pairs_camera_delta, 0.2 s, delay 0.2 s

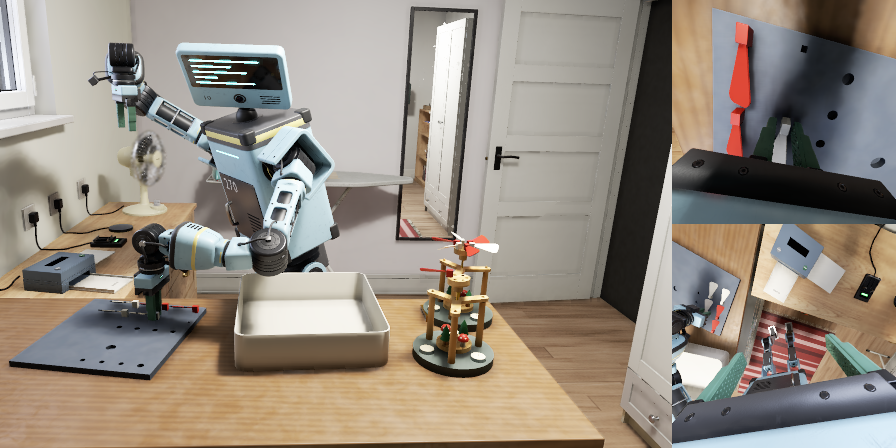R -647 -305 1685, -3 96 27, -58 -24 78, 110. L -486 239 1459, -4 96 27, -12 26 -96, 22. Base. Camera 666, 3 -96 -27

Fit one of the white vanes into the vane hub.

R: position x=+0 y=+0 z=+0 | L: position x=+0 y=-5 z=-2 grip=-22 | base forward=+0 left=+0 turn_left=+0.0
